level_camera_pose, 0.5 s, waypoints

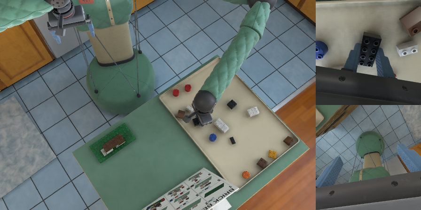R -316 886 660, 0 100 0, -97 0 -22, 110. L 155 1311 500, 0 100 0, -35 0 94, 31. Camera 1335, -3 91 40, 100 3 0
R421721415500600500403500478110 L539828375500600500465500594031

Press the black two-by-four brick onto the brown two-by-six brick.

L538822375500600500465500594021
